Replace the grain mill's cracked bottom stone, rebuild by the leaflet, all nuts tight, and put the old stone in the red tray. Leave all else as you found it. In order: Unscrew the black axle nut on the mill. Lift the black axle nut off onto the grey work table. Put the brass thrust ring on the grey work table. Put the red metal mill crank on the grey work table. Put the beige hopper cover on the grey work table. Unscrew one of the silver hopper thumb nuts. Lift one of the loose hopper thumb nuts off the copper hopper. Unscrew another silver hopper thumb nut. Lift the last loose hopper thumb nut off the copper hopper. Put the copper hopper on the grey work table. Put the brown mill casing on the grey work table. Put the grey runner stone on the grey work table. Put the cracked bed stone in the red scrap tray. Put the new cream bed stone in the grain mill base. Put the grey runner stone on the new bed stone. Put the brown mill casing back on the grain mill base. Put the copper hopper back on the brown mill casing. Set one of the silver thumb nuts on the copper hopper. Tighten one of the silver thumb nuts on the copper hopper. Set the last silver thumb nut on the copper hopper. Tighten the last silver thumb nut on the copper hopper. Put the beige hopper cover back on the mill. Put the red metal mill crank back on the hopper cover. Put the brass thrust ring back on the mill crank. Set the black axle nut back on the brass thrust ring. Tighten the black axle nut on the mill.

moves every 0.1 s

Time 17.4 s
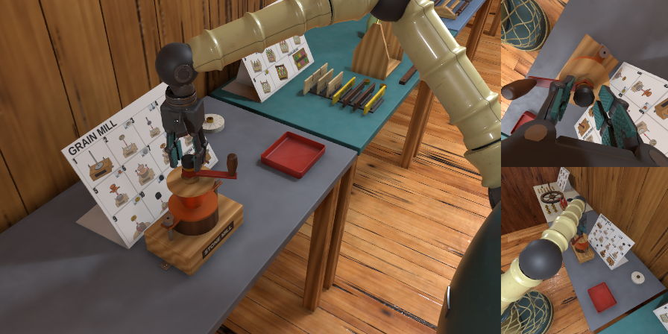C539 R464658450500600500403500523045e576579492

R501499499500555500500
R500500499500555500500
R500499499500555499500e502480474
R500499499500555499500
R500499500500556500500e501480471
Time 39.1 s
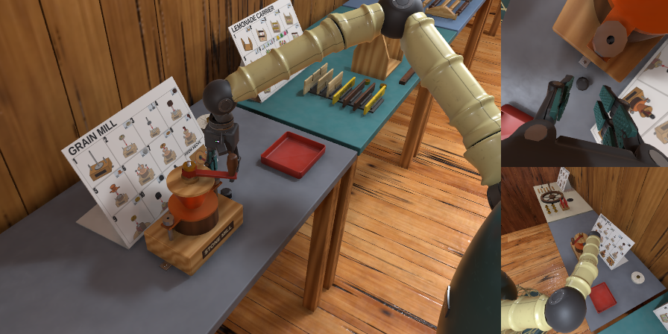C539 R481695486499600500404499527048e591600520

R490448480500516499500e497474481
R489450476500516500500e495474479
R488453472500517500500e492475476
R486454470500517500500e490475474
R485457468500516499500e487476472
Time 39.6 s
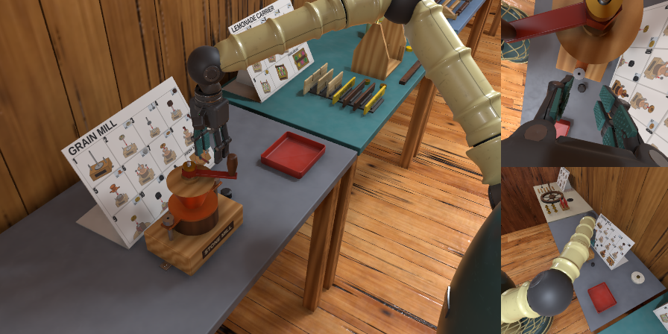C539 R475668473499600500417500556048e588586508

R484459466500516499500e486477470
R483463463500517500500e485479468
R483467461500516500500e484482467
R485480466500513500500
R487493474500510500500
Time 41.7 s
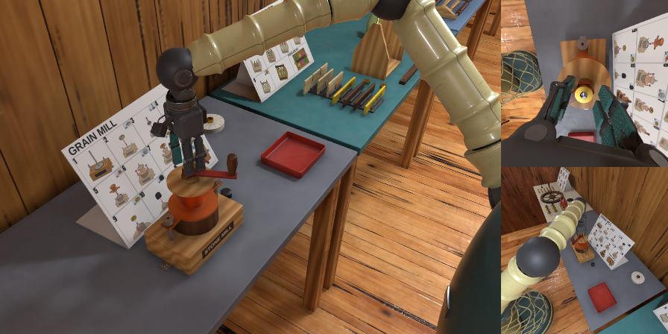C539 R465661450500600500442500581044e575578490

hold
hold
R499500500500500501460
R500500500500500501460
R500499499500500500460
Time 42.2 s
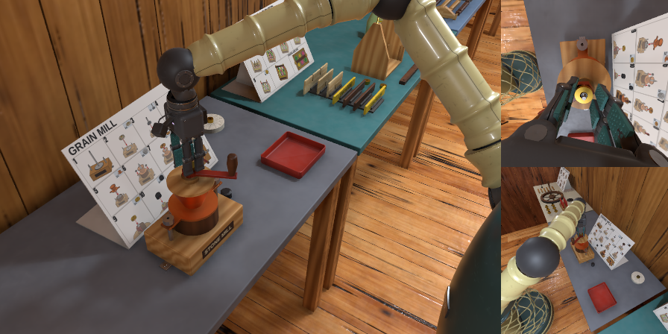C539 R465660450500600500442500581027e576578490

R500500500
hold
hold
R501484500
R503467501
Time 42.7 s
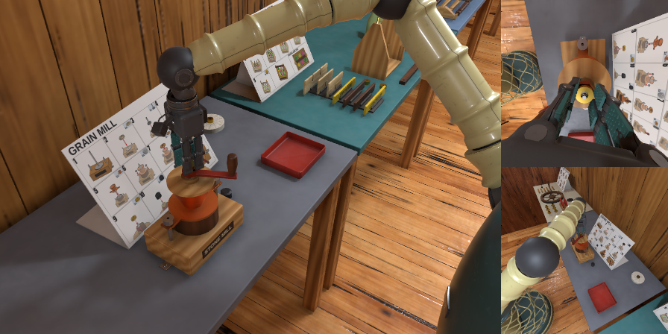C539 R465658450500600500442500581027e576577490

R515459507e520488505
R528464514
R538477521
R545491524
R546508523
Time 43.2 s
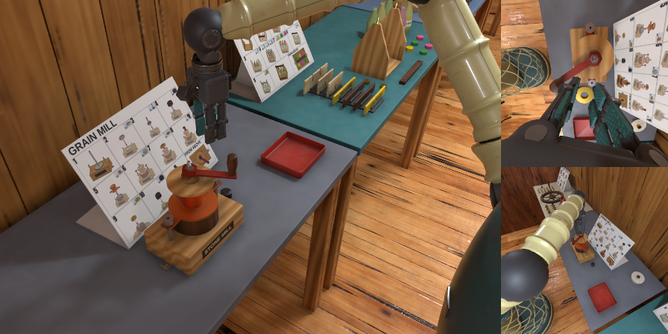C539 R480643459499600500442499581027e594571497

R543522521e536507529
R536535518
R529544516
R522549511e511515519
R517551507e503517516
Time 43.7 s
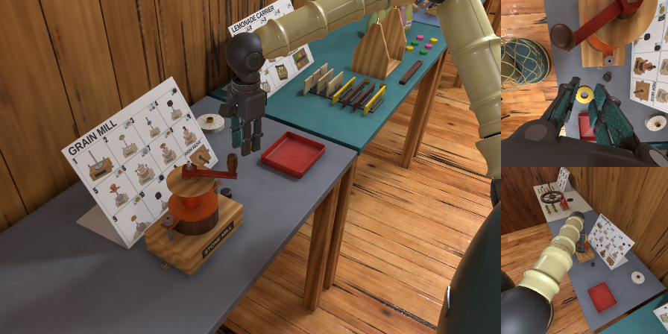C539 R499663468500600500442500581027e608577510

R511553504e496516513
R507554503e490515509
R503555501e486515507
R502555499e482517505
R501555499e480517504
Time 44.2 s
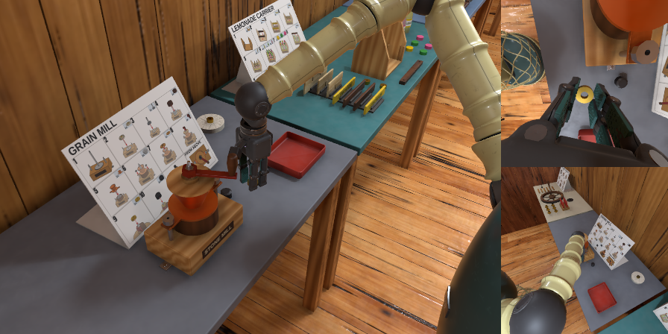C539 R502693470500600500442500581027e602585515

R500554500e479517503
R500549500e479517502
R500543499e481515501
R500530499
R500518499
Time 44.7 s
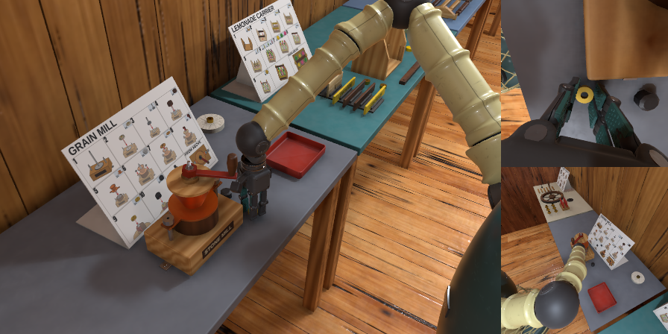C539 R502718470500600500442500581027e591594516

R501508499
hold
hold
R500501500500500500517
hold
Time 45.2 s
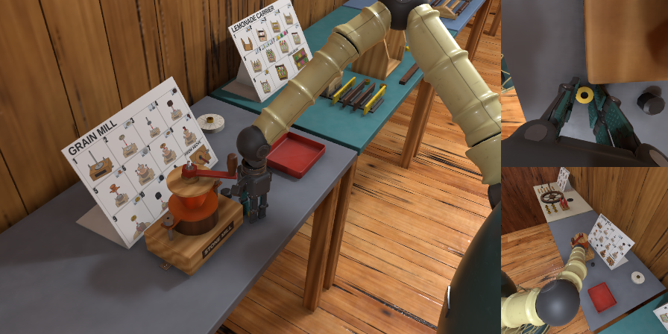C539 R502720470500600500442500581028e590594516

hold
hold
hold
hold
R500482499499502500508
R500463499499504500500e517487500
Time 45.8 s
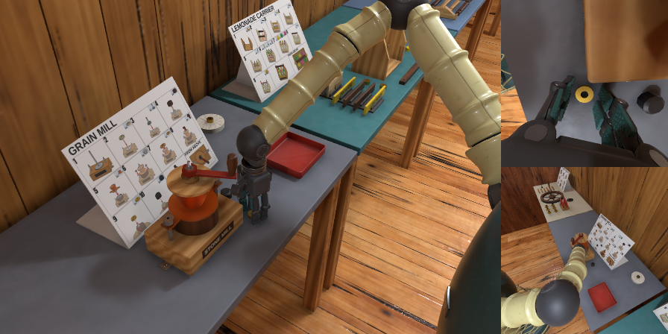C539 R502717470500600500443500582044e592593516

R500450500500507500500e522482498
R500447500500509500500e522479495
R499446499500510500500e521478493
R499445500500510499500e519479492
R500445500500510499500e518480491
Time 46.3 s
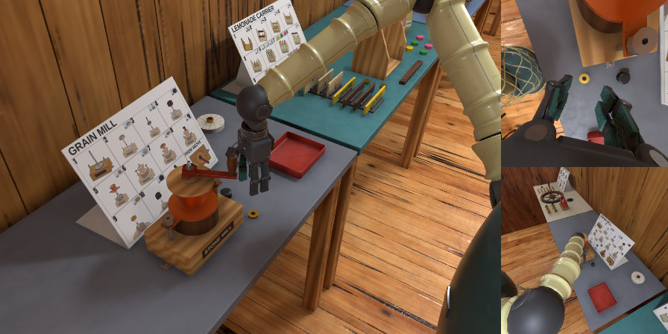C539 R502689470499600499456500590052e604582513

R500445499500510499500e517481490
R498445499501510499500e515481489
R496446498501510500500e511481487
R490448495500510500500e504481483
R483451491500510499500e495482479
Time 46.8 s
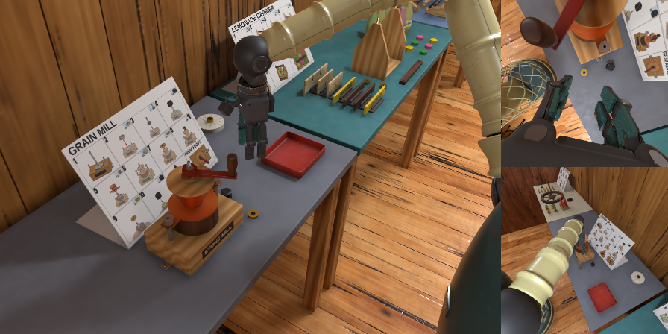C539 R500660469499600500474500597052e611572507

R473457486500510499500e482484475
R464467481500510500500e472487472
R457479478500510500500e463491469
R454491476500510500500e457496468
R453503475500510500500e454501469
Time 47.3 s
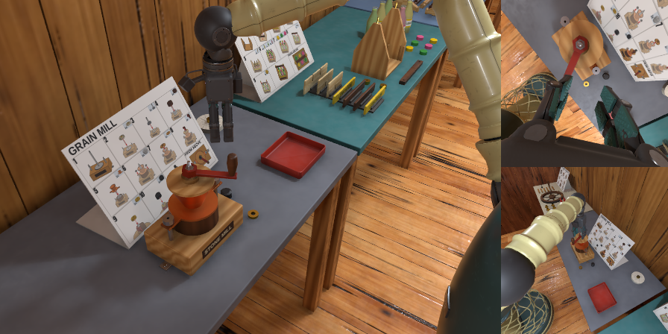C539 R481644459500600500493500600052e595566491

R455513476500510500500e455506472
R464520481501508501500e464509479
R476523488501507501500e475508487
R489515494500504501500e487505494
R497506498e497501499
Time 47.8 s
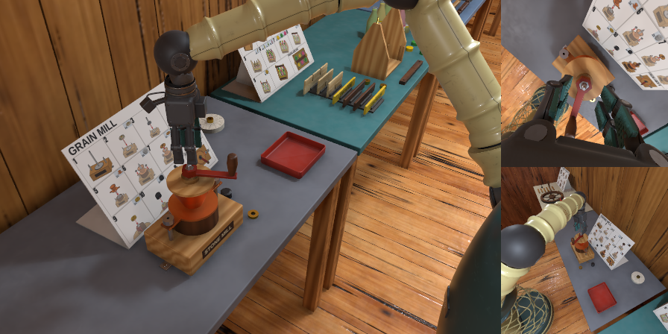C539 R465652450501600500507500600052e578569481

R500501500
hold
hold
hold
hold
hold
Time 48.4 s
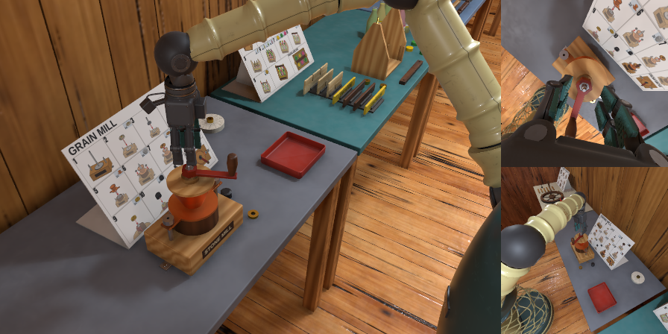C539 R465652450500600500507500600052e578569481

R500515500
R500530499
R500532499
R500523500500499500500
R501511500
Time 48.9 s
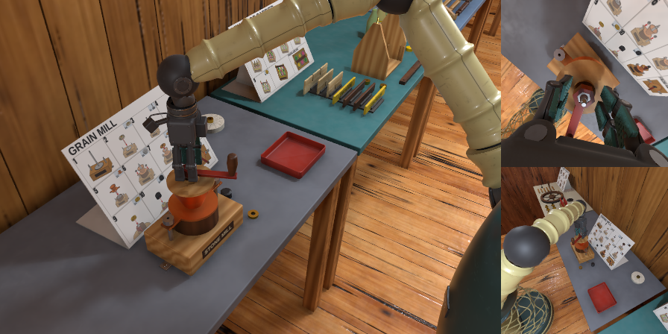C539 R464665450500600500506500600052e575572482

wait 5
R500499499
hold
hold
hold
R500500499500500500460
R500500499500500500460
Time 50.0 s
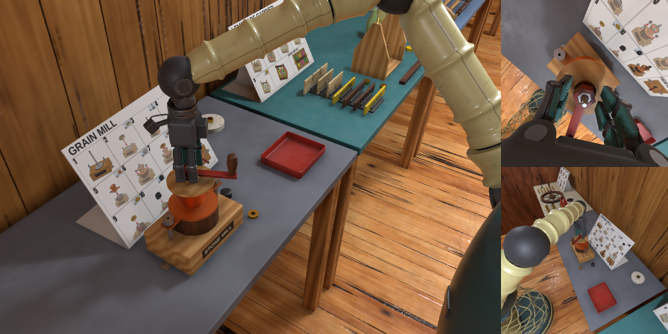C539 R465665450500600500506500600047e575572482

R500500500500500500460
R500500500500500500462
hold
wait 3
R500486500e503499501
R500471499e507495500
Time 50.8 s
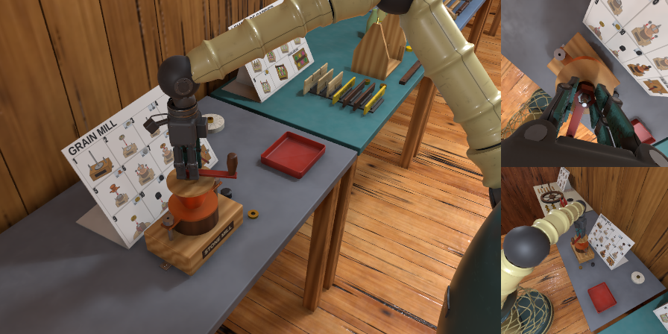C539 R464663450500600500506500600030e576572482

R503464498500497500500
R507466495500494500500
R515481489500491499500
R524498483500488499500
R531514478500485500500e515498511
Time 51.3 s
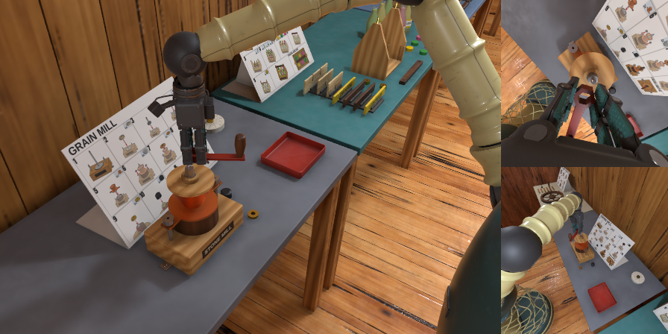C539 R471652446499600500493500600030e583567483

R534524476500483500500e512502514
R532532478500483499500
R529535479499483499500
R526539481499482499500
R524541484500482499500e494512511
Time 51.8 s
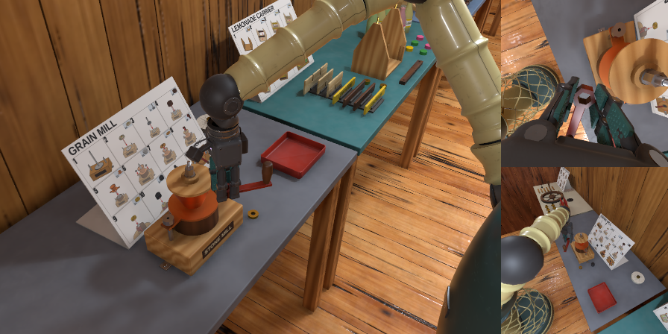C539 R487669434499600500461500592030e587569489

R519545487500483499500e488516511
R513548491500483499500e484519509
R506549495500482499500e481521508
R502550498500482500500e478524507
R501550500500483500500e477525507
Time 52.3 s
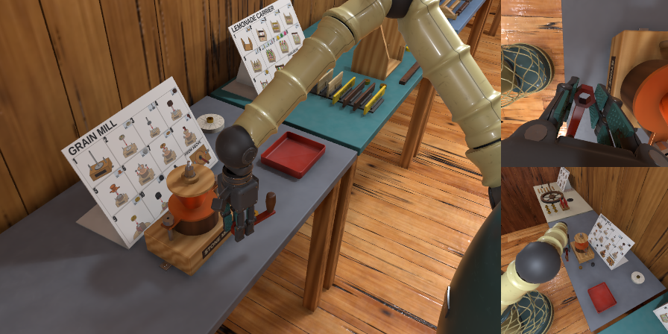C539 R493696430500600500432500574030e577579494

R501549500500484500500e477525505
R500544500500486500500e480522503
R500537500500489500500e483519501
R500525499500494500500e488512500
R501514499e492506498
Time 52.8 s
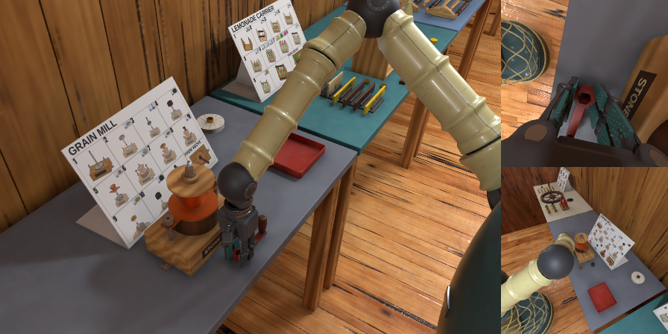C539 R493718430500600499417501556030e567591496

R501505500e497502498
R501502500e499502500
Re500501500
R500500500
R500501500500500500521
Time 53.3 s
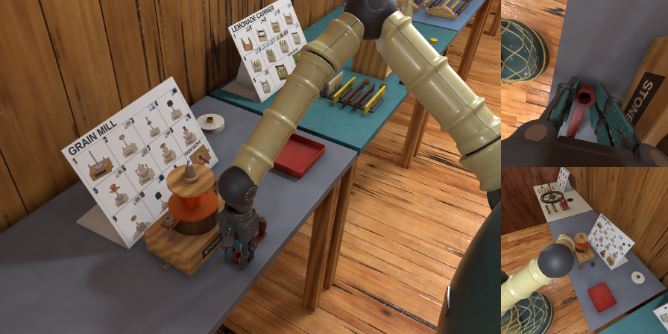C539 R494720430500600500417500556030e566591495

hold
hold
hold
hold
hold
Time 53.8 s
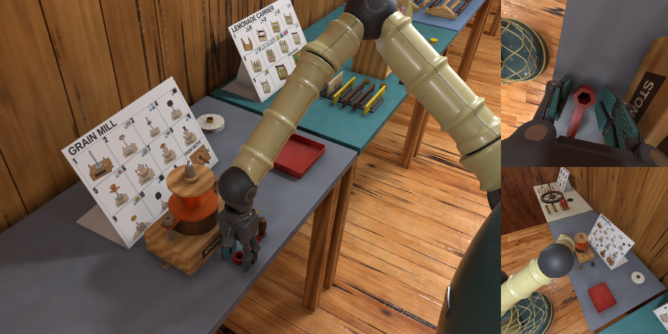C539 R494720430500600500417500556051e566591495

R500481499500503500504
R500462500500507500500e518483502
R500449500500513501500e523477500
R500446500500518500500e525473496
R499444499500521499500e525471492
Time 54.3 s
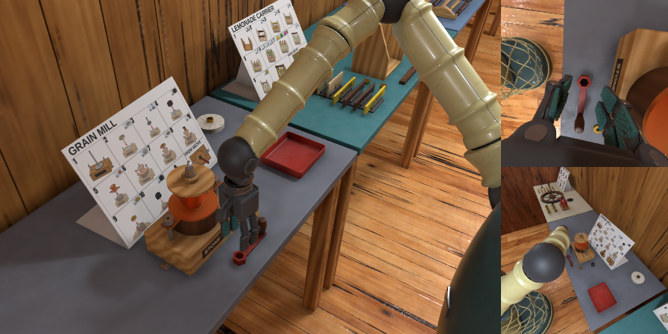C539 R494697431500600500432500573055e576581494

R499443499500522499500e525472491
R497443502500522500500e523474490
R493445505500522500500e520477489
R485449510500522499500e514482488
R477453515500522499500e507487487
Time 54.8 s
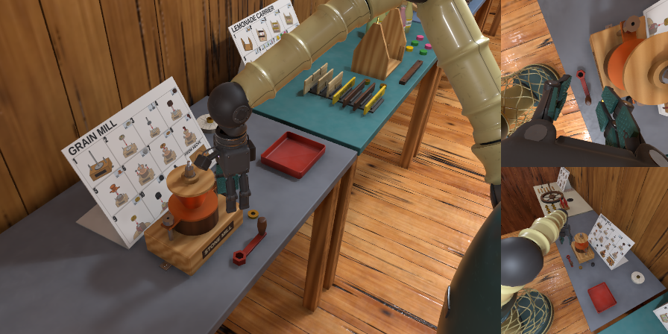C539 R489668433500600499467500595055e587568489

R470459520500521499500e499491487
R465465524501521499500e492495486
R460474527501522500500e484500486
R459484528501521500500e480504487
R466498523500517500500
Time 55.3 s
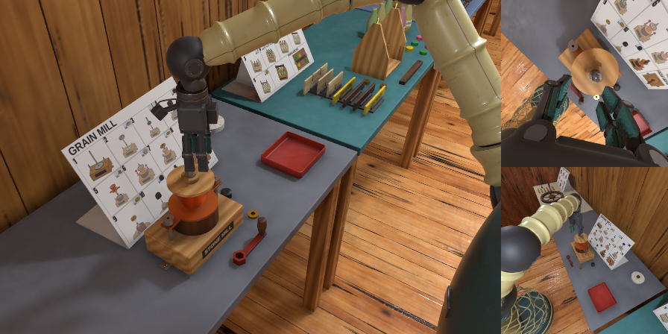C539 R469653447500600499507501600055e582567482

R476508516500513500500
R488509509501507501500
R496503502501502501500
hold
hold
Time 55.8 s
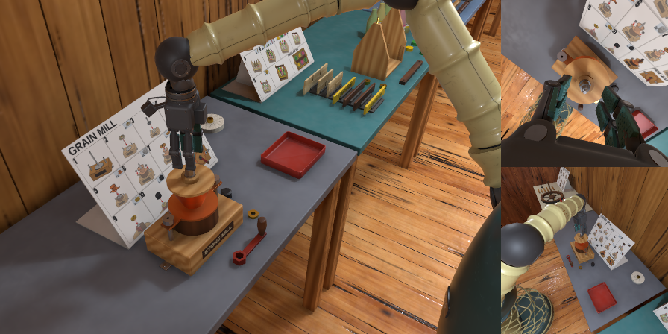C539 R465655450500600500516500599055e578569480

hold
hold
hold
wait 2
R500511500
R500521500
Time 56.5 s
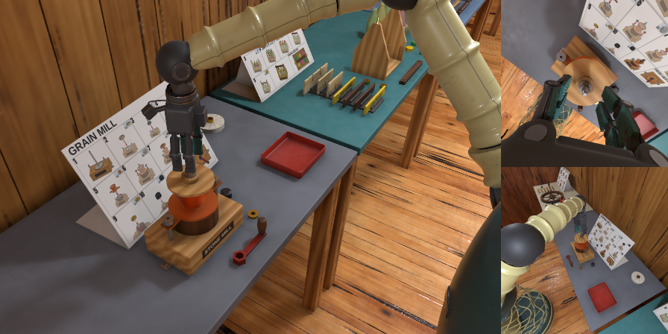C539 R465658450500600500515500599055e577569480

R500526500
R500524500e494508504
R501519500e495507505
R500513500
R500507500
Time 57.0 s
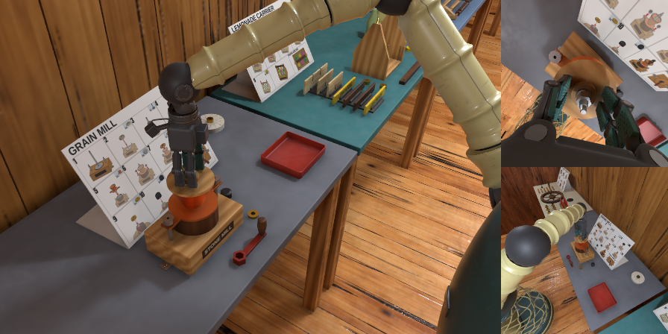C539 R465669450500600500515500599055e574572481

hold
hold
hold
R500499499500500500460
R500500499500500500460
R500500499500500500460
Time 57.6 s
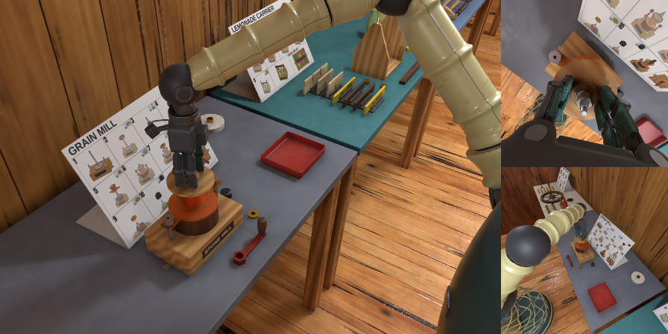C539 R465669450500600500515500599039e574572481

R500500500500500500460
hold
hold
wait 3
R500485500
R500469500
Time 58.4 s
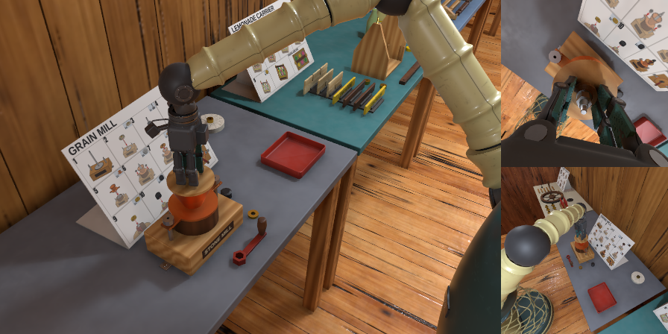C539 R464667450500600500515500599038e575572481

R501461499e510491497
R500462497e508492496
R497464494e504492492
R495469486e500492488
R492484473e492495482
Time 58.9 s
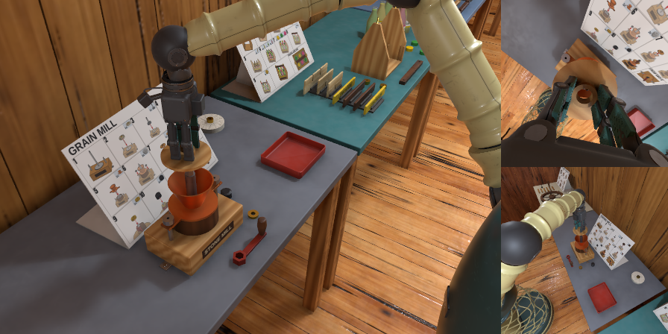C539 R464647447500600499515501599038e578567478

R489502462e484499478
R486519459e478504477
R486529459e476507478
R488535461e475510480
R489538463e476511482
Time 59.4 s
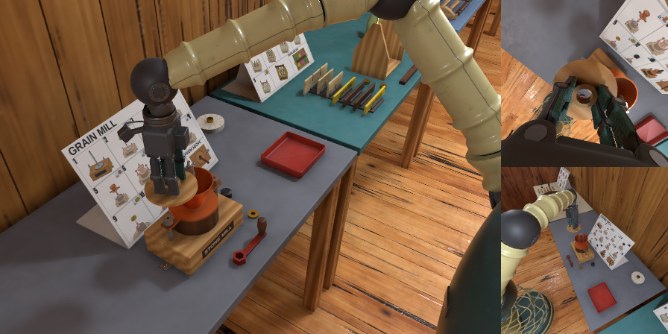C539 R457657426501600500515500599038e566569465

R490541466e476513482
R490544468e476515483
R491546471e476517484
R492546473e476517484
R493548476e477519485
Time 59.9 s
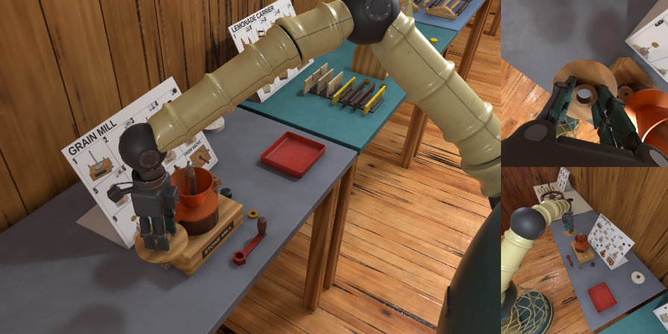C539 R452681409501600500515500599038e553578455

R494549479e477521486
R495551483e478522488
R496551487e479523489
R497548491e482522492
R498542496e485520495
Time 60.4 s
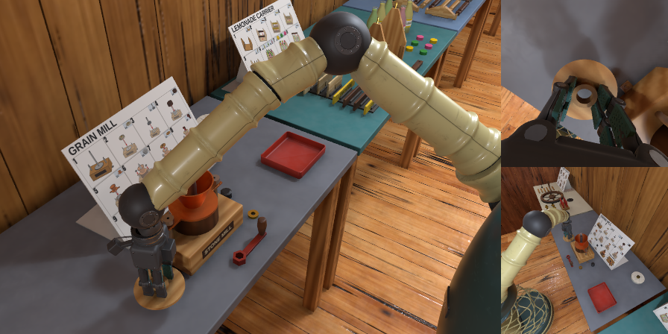C539 R449709401501600500515500599038e541590448

R500530498e490514497
R501518500e495508499
R501507500e498503500
Re499501500
R500500500
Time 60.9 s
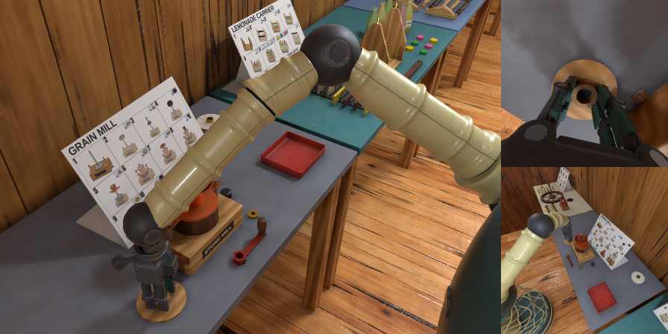C539 R449718400500600500515500599038e538594448

hold
R500500500500500500518
hold
hold
R500500500
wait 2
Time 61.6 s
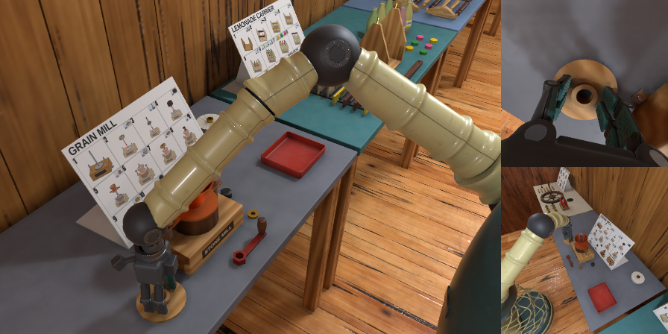C539 R449718400500600500515500599056e538594448

R500481500500500501500
R500461500501501502500
R501450501501501503500e519474503
R504450503501500503500
R510453512500500503500
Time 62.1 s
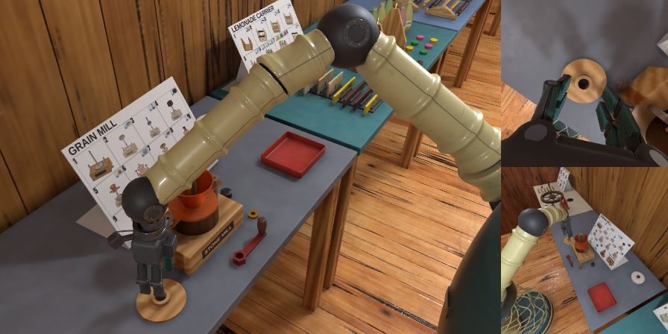C539 R450699401496600501516500599056e546583449

R519455520500500503500
R525457526501501503500e537469522
R526459529501501503500
R526462530501500503500
R527463531501500503500
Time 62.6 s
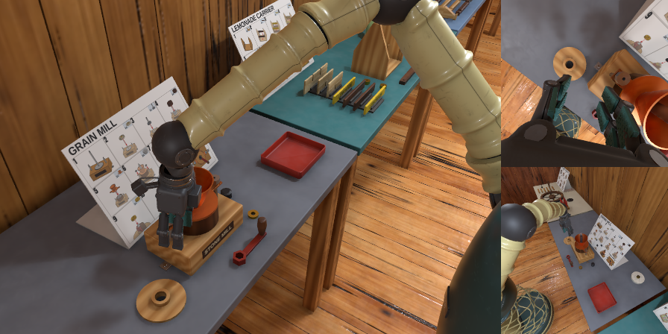C539 R460678413490599502517500599056e567566459

R528463532501501503500e543479525
R528465534501501503500
R528468537501501503500
R528470538501501503500
R528473539501500503500e544491528
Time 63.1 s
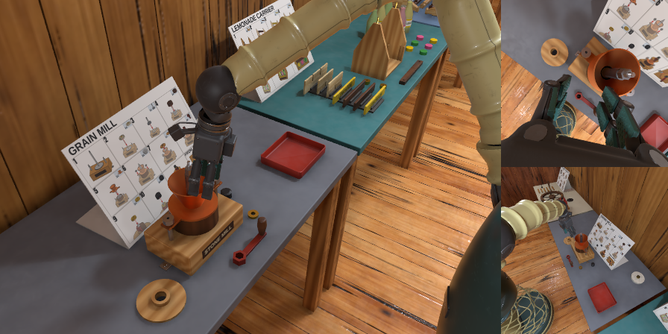C539 R477658434482598503518500598056e592556473

R528478542501500502500e543496530
R526488546500501502500e540500528
R522499546501501503500e535503527
R514517541501501503500
R506533535501500503500
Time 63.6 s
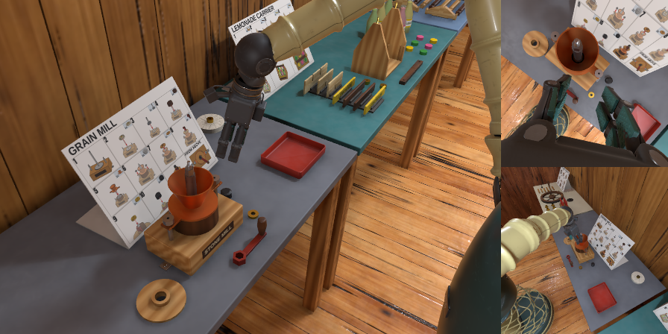C539 R490654458475597504519501598056e611556488

R496545526501500503500
R491549516502501503500e480510504
R489545509502501503500
R489536504501500503500
R494521501
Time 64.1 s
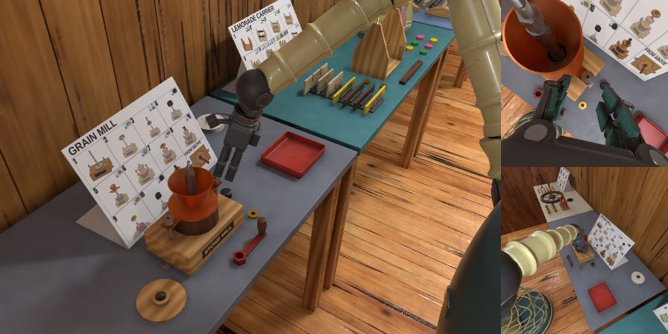C539 R486678467470595506520500598056e603562491

hold
hold
hold
R499500500
hold
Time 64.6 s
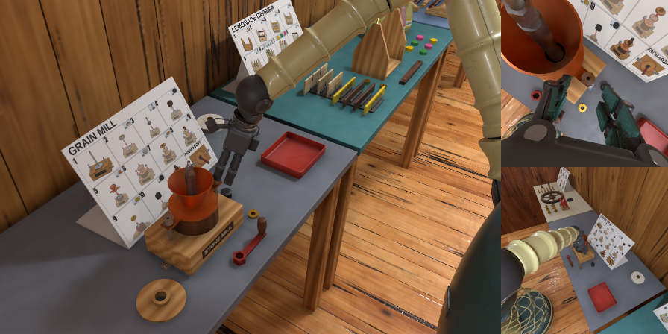C539 R485679467470595506520500598056e602562490

R499500500
hold
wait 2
R500500499500500500480
hold
hold
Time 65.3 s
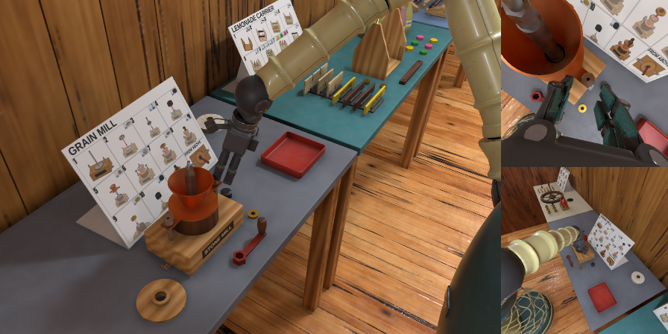C539 R485680467470595506520500598038e601562490

hold
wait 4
R501499500
hold
hold
hold
